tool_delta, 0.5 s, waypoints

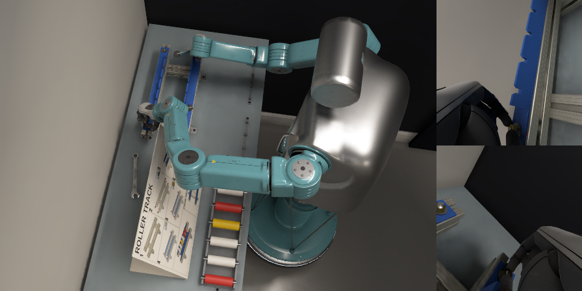R -13 1505 1077, 0 100 0, 6 0 100, 1, tips 18 34 106, 18 57 108, 6 44 63. L -194 1501 763, -21 95 -24, 74 0 -67, 2, tips 18 -34 106, 18 -58 108, 6 -44 63. Base. Camera 2365, 4 91 42, 100 -4 0

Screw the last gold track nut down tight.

R500500500500500499502t500499500i500502500m500499500 L499500501500501499502t500503500i500499500m500500500 B500500500
